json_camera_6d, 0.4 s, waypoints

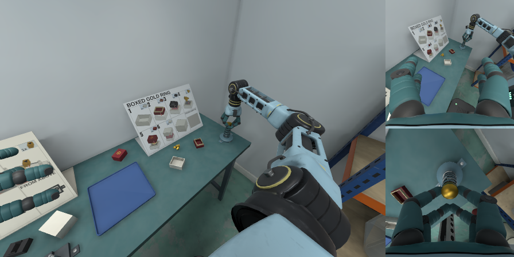R 212 -18 736, 0 78 63, 100 4 -5, 23, tips 18 -19 130, 19 20 131, -19 6 126, -19 -5 126. L -255 67 193, 42 -20 88, 91 11 -41, 112, tips 19 66 131, 19 -66 131, -19 -66 131, -19 66 131. Base. Camera 563, 0 -78 -63
{"right": {"position": [0.212, -0.018, 0.736], "rotation": [0.067, -0.624, 0.779, 0.998, 0.041, -0.053], "gripper": 0.023, "thumb": [0.018, -0.019, 0.130], "index": [0.019, 0.020, 0.131], "middle": [-0.019, 0.006, 0.126], "ring": [-0.019, -0.005, 0.126]}, "left": {"position": [-0.255, 0.067, 0.193], "rotation": [0.011, -0.974, -0.228, 0.905, 0.107, -0.411], "gripper": 0.112, "thumb": [0.019, 0.066, 0.131], "index": [0.019, -0.066, 0.131], "middle": [-0.019, -0.066, 0.131], "ring": [-0.019, 0.066, 0.131]}, "base": [0.000, 0.000, 0.000]}

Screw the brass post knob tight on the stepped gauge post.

{"right": {"position": [0.196, -0.026, 0.744], "rotation": [0.918, -0.248, 0.310, 0.397, 0.574, -0.716], "gripper": 0.008, "thumb": [0.018, -0.001, 0.123], "index": [0.019, -0.009, 0.117], "middle": [-0.019, -0.008, 0.118], "ring": [-0.019, 0.008, 0.118]}, "left": {"position": [-0.255, 0.067, 0.192], "rotation": [0.011, -0.973, -0.230, 0.905, 0.107, -0.411], "gripper": 0.112, "thumb": [0.019, 0.066, 0.131], "index": [0.019, -0.066, 0.131], "middle": [-0.019, -0.066, 0.131], "ring": [-0.019, 0.066, 0.131]}, "base": [0.000, 0.000, 0.000]}
